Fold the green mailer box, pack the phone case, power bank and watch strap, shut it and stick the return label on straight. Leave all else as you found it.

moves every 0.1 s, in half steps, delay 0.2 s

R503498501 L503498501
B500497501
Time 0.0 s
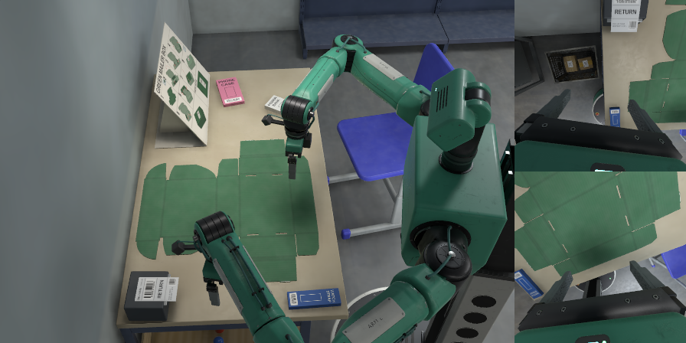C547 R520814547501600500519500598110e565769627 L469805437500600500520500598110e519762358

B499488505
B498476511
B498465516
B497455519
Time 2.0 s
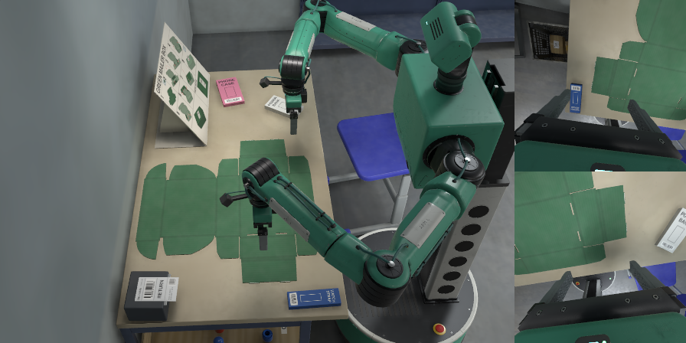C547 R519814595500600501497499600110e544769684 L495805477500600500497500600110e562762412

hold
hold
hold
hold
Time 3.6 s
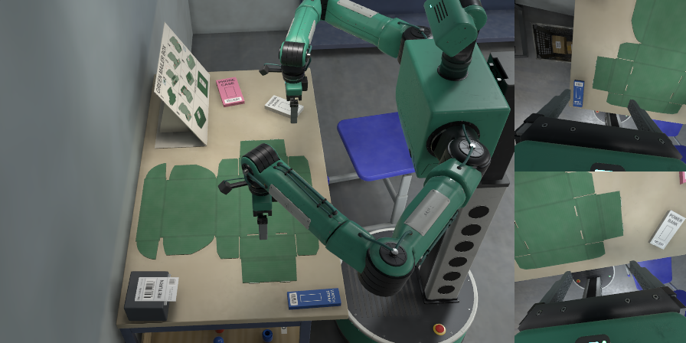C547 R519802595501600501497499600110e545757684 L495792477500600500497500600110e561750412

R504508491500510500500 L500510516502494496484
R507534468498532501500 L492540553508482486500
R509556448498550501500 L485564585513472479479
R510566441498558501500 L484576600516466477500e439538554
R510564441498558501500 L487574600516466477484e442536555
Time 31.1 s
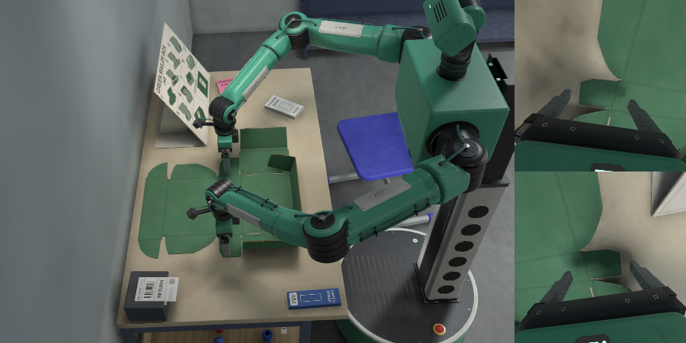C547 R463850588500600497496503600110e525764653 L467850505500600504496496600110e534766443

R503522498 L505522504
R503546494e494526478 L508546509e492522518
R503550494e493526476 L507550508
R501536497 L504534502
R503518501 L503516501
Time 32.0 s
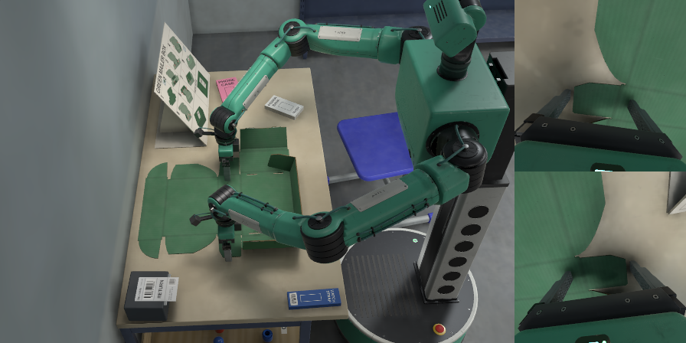C547 R463860587499600497496503600110e524768650 L468860506500600503496497600110e534771446

R504500495 L503500505
R504500491 L503500510
R505498488 L504498514
R505496488 L502498515
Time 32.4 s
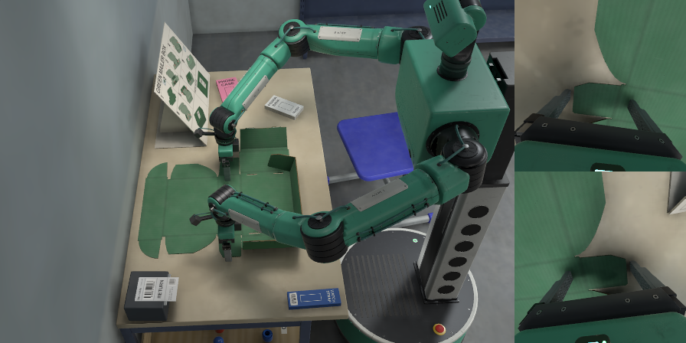C547 R463860586500600497496503600110e524768649 L468860506500600503496497600110e534771446

R502496492498500501500
hold
L502498508502500499500
hold
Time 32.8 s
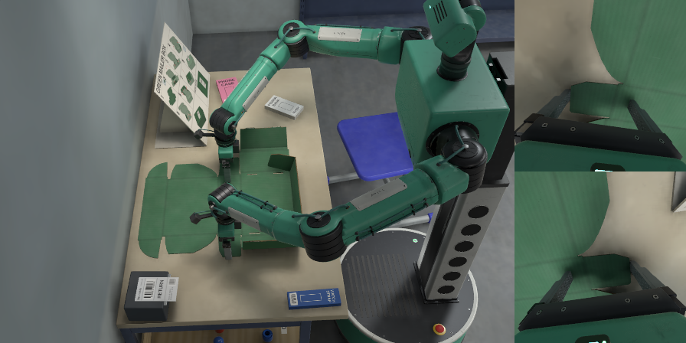C547 R464860585500600498496502600110e524768648 L468860507500600503496497600110e533771447

hold
R503488494491500501500 L502488508507500500500
R503476494486500499500 L502478508513500502500
R502464492478498499500 L503466510520500502500
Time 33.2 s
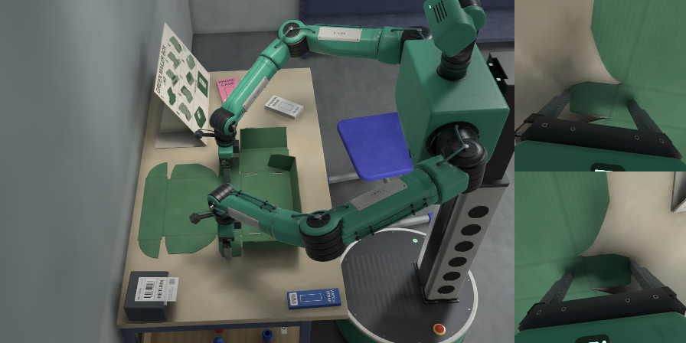C547 R464860585500600497496503600110e524768648 L468860507501600503496497600110e533771447

R503456489474498499500 L503458510526500501500
R504452486467500499500 L504450514533500501500
R504446484462500499500 L501444518539500503500
R505438476458500499500 L501438525543500503500e524508465
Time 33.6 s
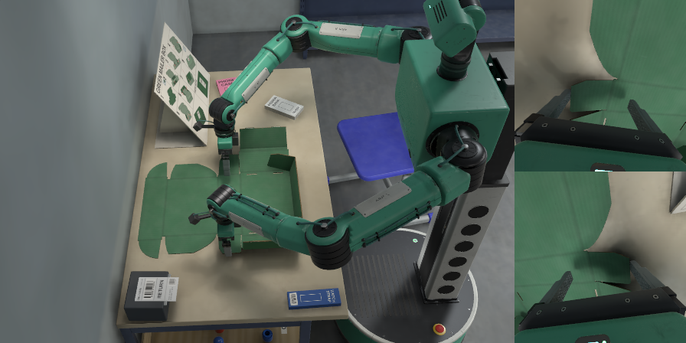C547 R463853585501598482496518598110e526768655 L468853508500598518496482598110e536770441

R506434466455500498500 L501436534546502503500
R505436458452500498500 L501438546546502503500
R505446449454498497485 L501448553545500502485
R506468443459500496500 L500468560542500501500
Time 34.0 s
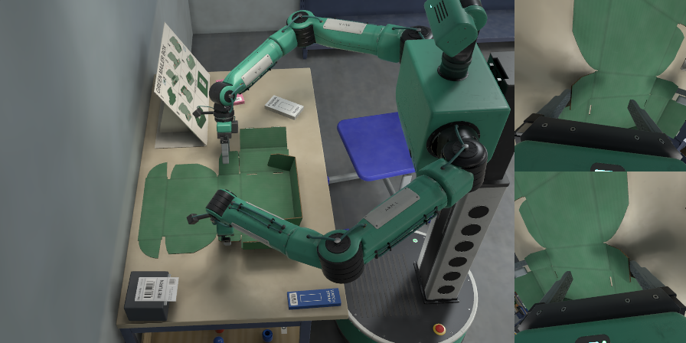C547 R464839580501589454497546589110e531770664 L467839512498589545496454589110e542771433

R505492441467500499460 L500494560535500500460
R506520450e494532478 L501524553519500501500
R505540460500500500473 L501544541500500500473
R504556467517500502500 L501554534484500500500e471502542
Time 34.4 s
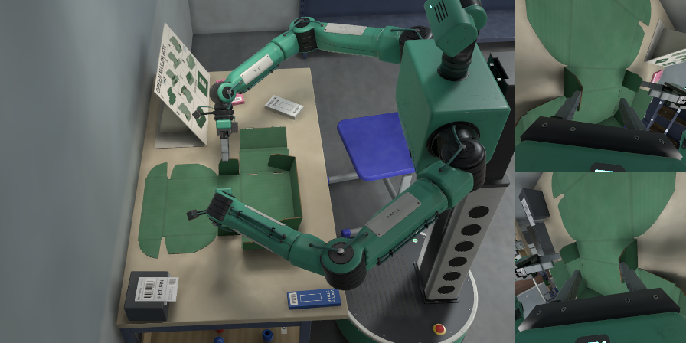C547 R464834569503575434497566575068e533776666 L467834523498575566497434575069e544778432

R503560470526500501488 L501560530475500501488e467494550
R503562470524500502500 L500562528474500499500e469498553
R505554476522500501510 L500554521478500499510
R503500517522500501500 L503498485480500498500
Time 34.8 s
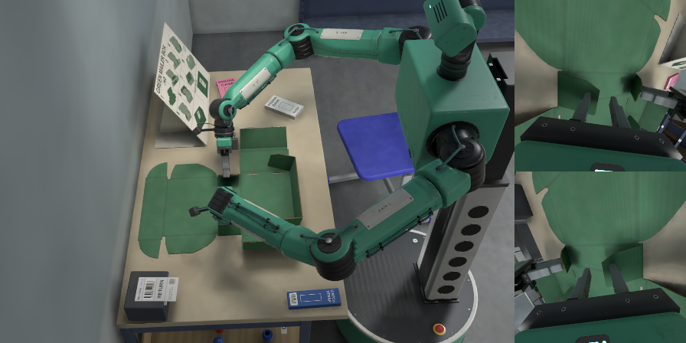C547 R464846562503583444496556583036e529778657 L467847530498583556497444583036e539779439

R501444557523500500506 L506444443477500497500
R502442575533498492500 L510442427469502490497
R509474567544496484485 L514472436458504480482e478450529
R507502547550494475500 L509500453452506470500e462462569
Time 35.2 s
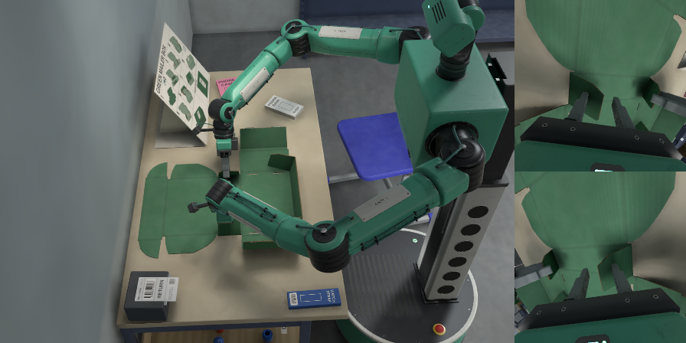C547 R464845568503591459497541591043e527772654 L467845524500591541496459591045e536774442

R507514531549492469486 L510512469454506465486e453482595
R508512518539494475500 L510512482463506468500
R509504511528496484486 L511504491474504480486
R509498507514498492500 L510498497486502492500
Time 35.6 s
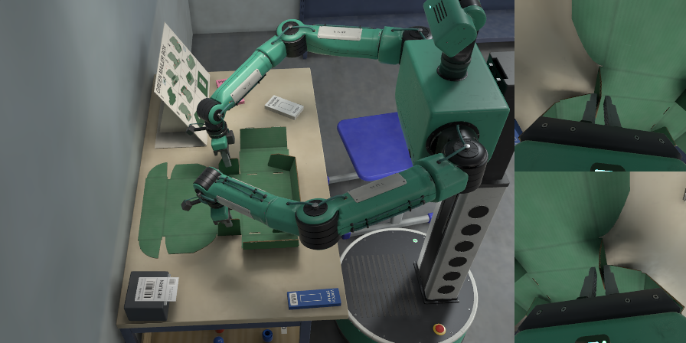C547 R466845577522597492497508600014e522765643 L469845515522597509495492600014e530766452

hold
hold
hold
hold
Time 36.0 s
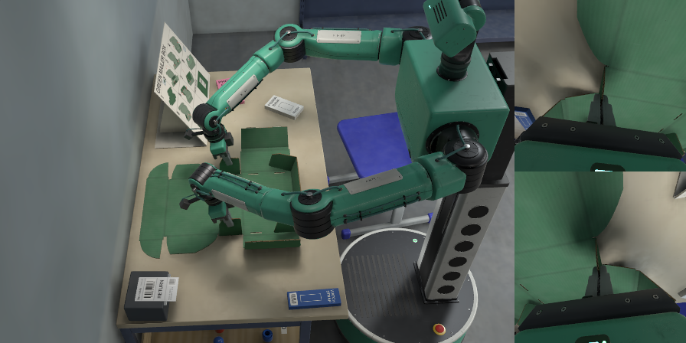C547 R466845578527596501496500600002e520764636 L470845514528596501496500600002e527766460

hold
R515494503500500523500 L514494501498500524500
R528490504499500549500 L528490500497500550500
R540488505499500561500 L539488500497500562500
R541492504499500561500e524452565 L541492499495500563500e532462432
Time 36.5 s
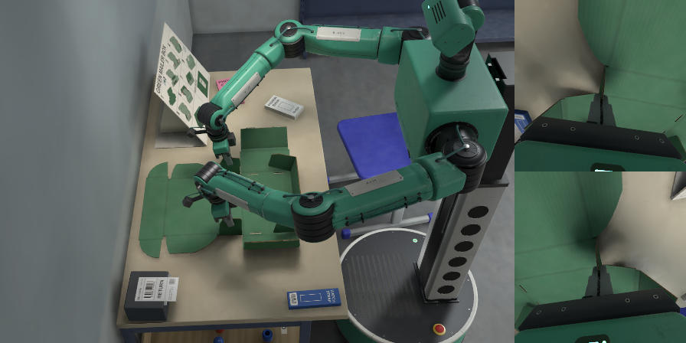C547 R467845578515599501496500600002e521762639 L471845514516599500496501600002e529764457

R540500505499500561500e521464548 L537498499495500563500
R538504506497500562500e518482538 L535504500495502563500
R540512505499500561500e512514528 L538510501497502562500
R537514504498500557500 L538514501497500558500
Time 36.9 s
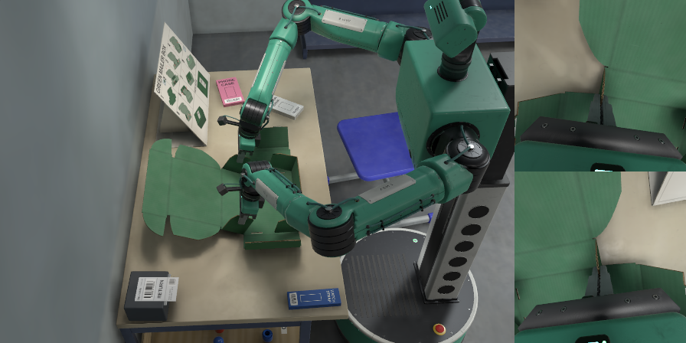C547 R475843579468595499496500600002e526752655 L479843514468595498496501600003e536756440

R527514503499500538500 L526512501499500538500
R510510501 L510508501
L502506499499500498500
hold
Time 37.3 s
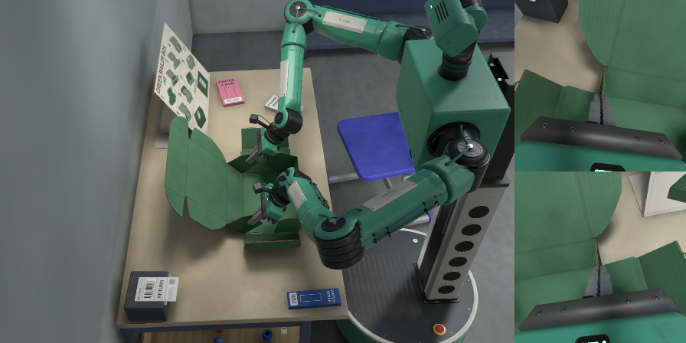C547 R482844579437578498496500600002e529756661 L485844515438578498496500600002e540760434

R504508502501500497505 L504508500498500497505
R520520502500500488500 L519518501500500488500
R537534504500500477500 L536534502500500477500
R543546503501500467500 L542546501500500468500
R539550503501500462500 L539550500501500462500e493502511
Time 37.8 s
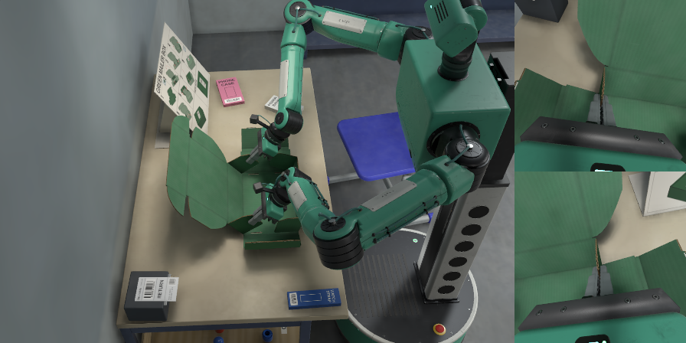C547 R483845579439579498496500600003e529756661 L486845515440580498496500600003e540760434

R529546502500500465500 L530548499500500465500
R522544501502500471500 L522544499499500470500
R512532500501500481500 L513530499500500479500
hold
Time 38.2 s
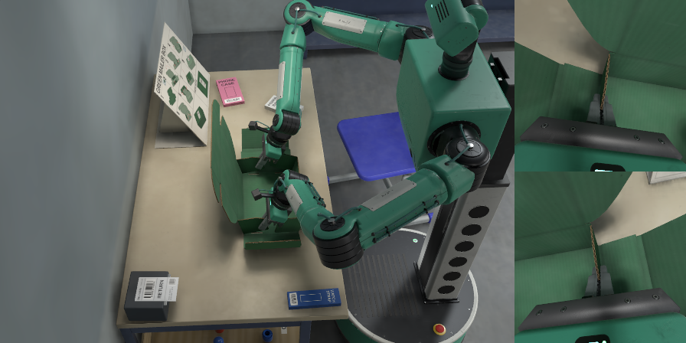C547 R491852580458591499496500600003e528757660 L494853515458591499496500600003e539761435

hold
hold
hold
hold
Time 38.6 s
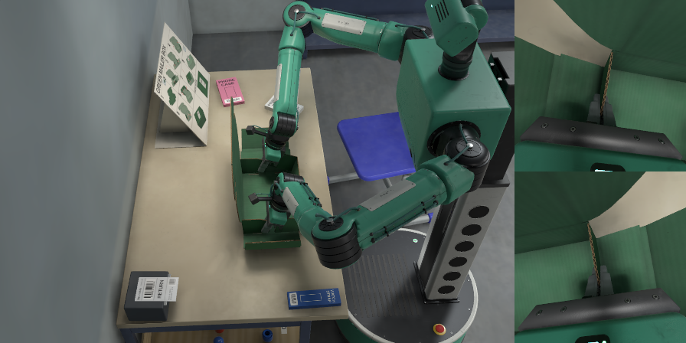C547 R492856580465594499496500600003e528758659 L496856515465594499496500600003e539762436

hold
R501498497499500498510 L499508498499500498490
R502488496499500498516 L499512498
R505460497496498498500 L499516498
R506434503492496498503 L501516497
R508414514486494496500e532450555
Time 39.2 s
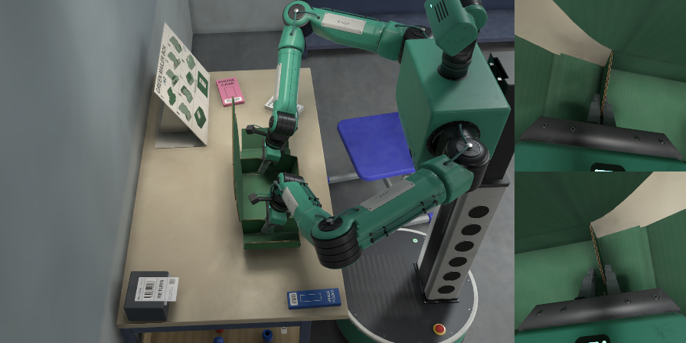C547 R492854579465594498496500600019e528757659 L496856515464593499496500600003e539762436

R508404530481492495500e548448569
R504414551479492492500
R499428573477494488500
R495442586475492485500
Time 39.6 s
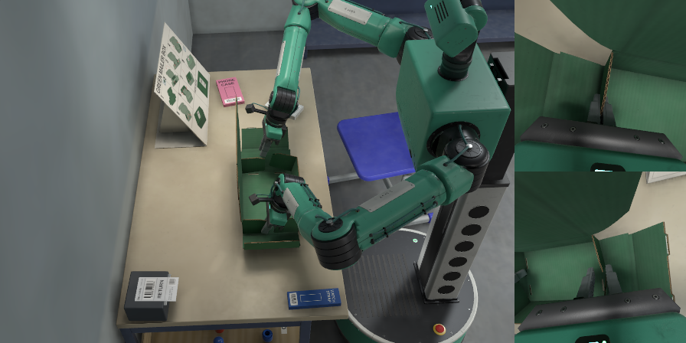C547 R494835584468594486491512599022e535747670 L496857515464593499496500600002e539763436

R495452594472492484500
R494472596467492487500
R492494597464490491507
R493522587462490494500
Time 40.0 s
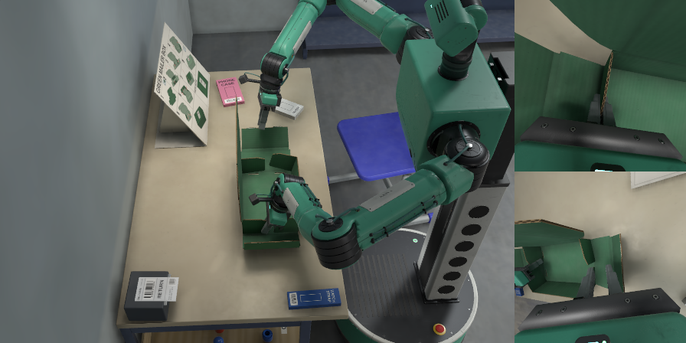C547 R493824603480592466488533594022e554746692 L496857515464593499496500600002e539763436

R494540569462492499515
R497538539474494499500
R499528514486496499500e504516502
R499520498493498500500e496512498
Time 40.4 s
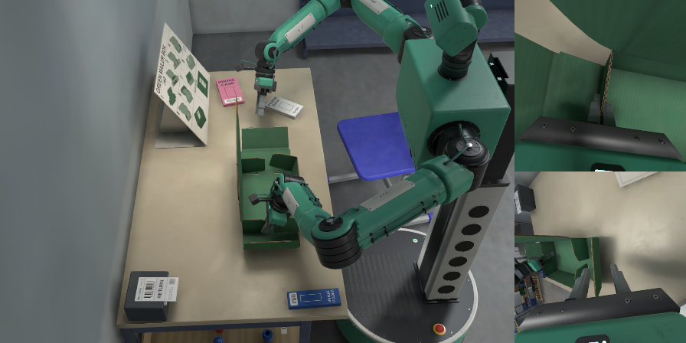C547 R492829620486579441485557581040e571757704 L496857516464593499496500600002e539763436

R501518497494498501500e499524498
R502518499493498500500e504542500
R501518497493498500500e506556499
R501518497493498500500e512574497
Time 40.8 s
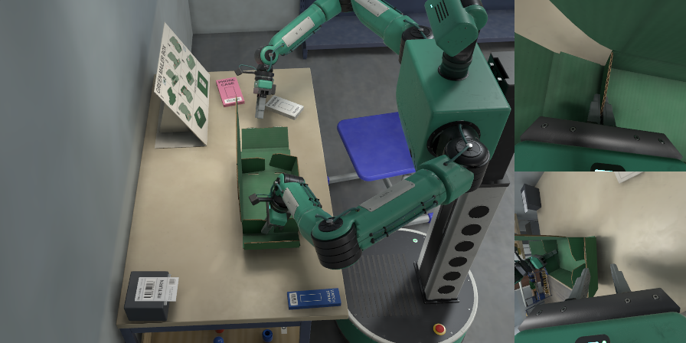C547 R492834621487575435483563576040e572762705 L496857515464593499496500600002e539763436

R500518500493498500500e519582496
R500516500493498500500e517586490
R500516500493498500500e521592485
R501516506494500501500e520574486
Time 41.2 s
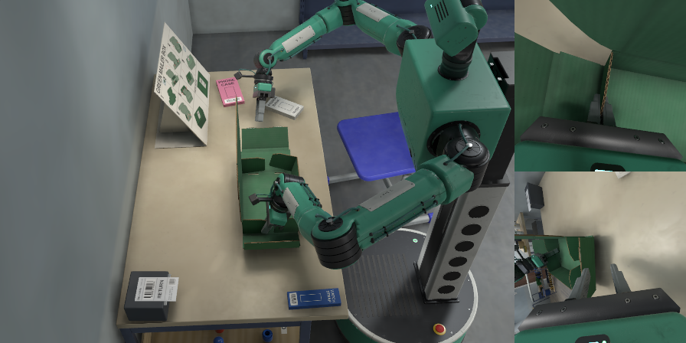C547 R491838621489572431482567572040e576776705 L496857516464593499496500600002e539763436

R501508506e512538493
hold
hold
hold
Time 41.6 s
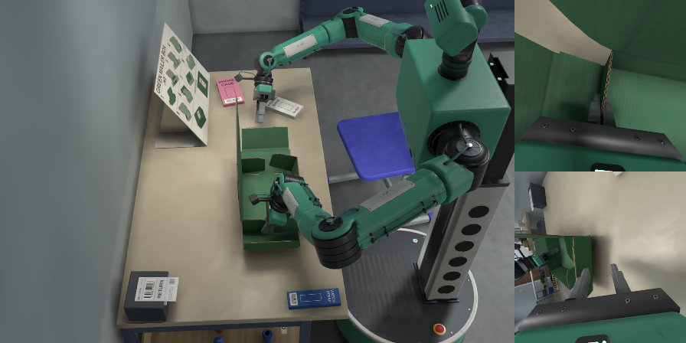C547 R492840622489569429482569570040e580790703 L496857516464593499496500600002e539763436

hold
hold
R500498496
hold
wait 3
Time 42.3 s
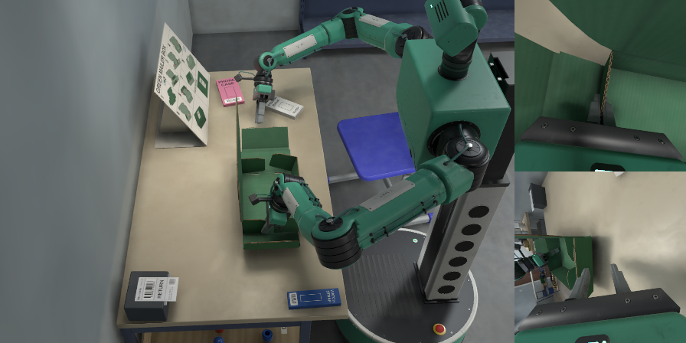C547 R491840622489569429482569570040e580790703 L496857516464593499496500600002e539763436

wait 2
R504506467497500499511
R507514433495500499528
R511514420493500500500
R512510421493500500513
R517516425495500499500
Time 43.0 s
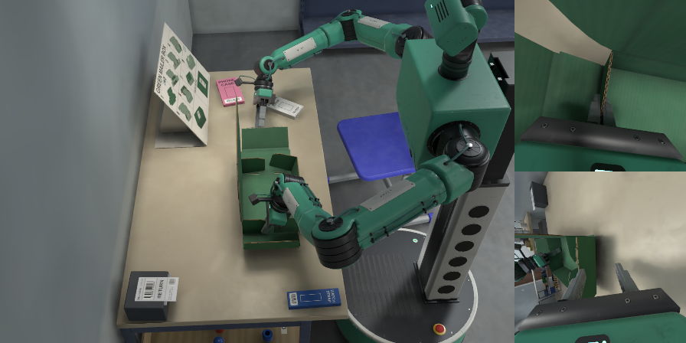C547 R492842615489568427482571568067e578792701 L496857516464593499496500600002e539763436

R519526429495498499482
R514528436496498500500
R507520445498500501486
R505488453503500501500
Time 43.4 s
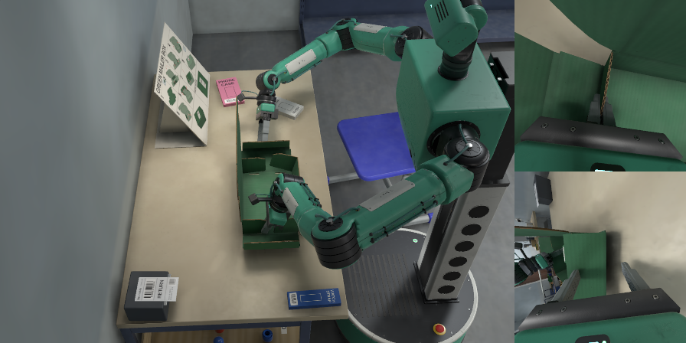C547 R495846599490564424482574565076e574799696 L496857516465594499496500600002e539763436

R504454459505500501504
R503444457512502500500
R503454450519504501500
R499466447523504503500
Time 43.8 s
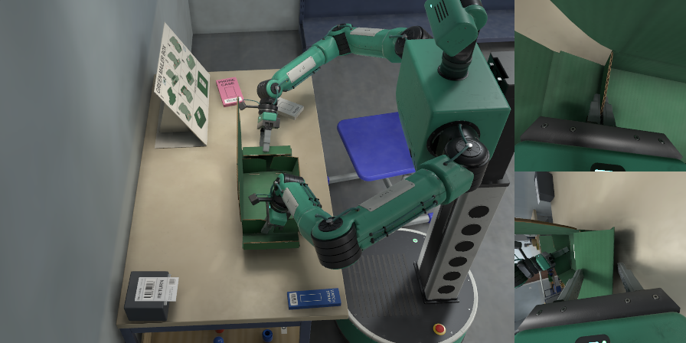C547 R496844589489564424482574565066e570800693 L496857516464593499496500600002e539763436

R497478448528506504495
R496494461538508506500
R495506475547512509497
R493514488553514511500
